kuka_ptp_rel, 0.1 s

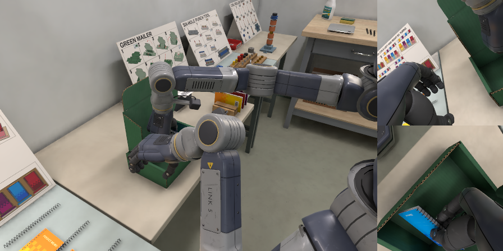R joints -8 88 -74 37 67 -97 -51, 594 -22 892, 13 -68 -72, 1 73 -69, 1, tips 15 34 124, 21 50 126, 5 51 123, -13 49 122, -28 49 109. L joints 36 53 -48 121 21 -105 36, 501 190 964, 24 2 -97, -97 -8 -24, 47, tips 15 -16 124, 21 -77 125, 4 -77 125, -12 -78 121, -27 -80 110. Torso joints 474. Base. Camera 211 515 1402, 42 -69 -59, -86 -52 0

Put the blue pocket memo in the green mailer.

R: PTP_REL {A1 -1.58, A2 -0.74, A3 -1.99, A4 -2.00, A5 -0.21, A6 1.01, A7 0.04}
R: GRIP(0.0)
L: PTP_REL {A1 0.12, A2 -0.18, A3 -0.10, A4 0.05, A5 -0.09, A6 0.14, A7 -0.05}
SET_torso({t1 0.8})
